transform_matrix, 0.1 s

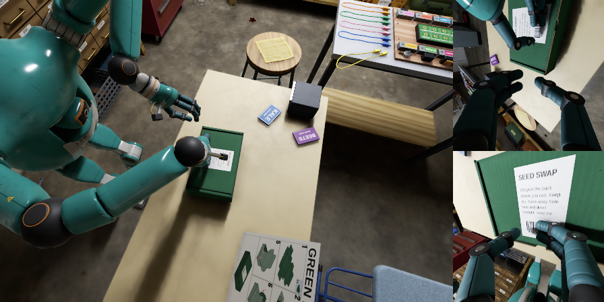R 602 9 98, -2 42 -91, 5 -90 -42, 25, tips 0 -22 145, 12 20 146, -12 20 147. L 539 82 181, 61 9 -79, -78 -7 -62, 18, tips 0 18 145, 12 -17 146, -12 -17 147. Base. Camera 738 -274 769, -9 41 -91, 97 24 0
right matrix: 0.998 0.051 -0.023 0.602 0.056 -0.905 0.423 0.009 0.001 -0.423 -0.906 0.098; gripper: 0.025; thumb: 0.000 -0.022 0.145; index: 0.012 0.020 0.146; middle: -0.012 0.020 0.147
left matrix: 0.112 -0.784 0.611 0.539 -0.993 -0.072 0.089 0.082 -0.026 -0.617 -0.786 0.181; gripper: 0.018; thumb: 0.000 0.018 0.145; index: 0.012 -0.017 0.146; middle: -0.012 -0.017 0.147
base: 0.000 0.000 0.000

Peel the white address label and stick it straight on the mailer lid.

right matrix: 0.998 0.051 -0.023 0.602 0.056 -0.903 0.426 0.009 0.001 -0.426 -0.905 0.117; gripper: 0.027; index: 0.012 0.023 0.147; middle: -0.012 0.022 0.147
left matrix: 0.112 -0.783 0.612 0.538 -0.993 -0.072 0.089 0.082 -0.026 -0.617 -0.786 0.182; index: 0.012 -0.016 0.146
